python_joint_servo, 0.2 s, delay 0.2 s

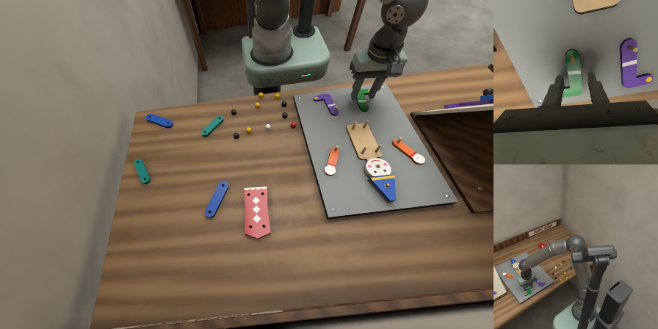R joints -4 15 30 122 -11 46 -133, 388 206 40, 0 -1 -100, -9 -100 1, 38. Torso joints 382. Camera 853 -127 517, -51 -3 -86, 10 99 -9
arm.servo_j([-0.066, 0.268, 0.530, 2.127, -0.197, 0.794, -2.327])
arm.gripper.move(0.038)
torso.move(0.382)

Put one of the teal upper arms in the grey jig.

arm.servo_j([0.095, 0.126, 0.490, 2.183, -0.087, 0.849, -2.486])
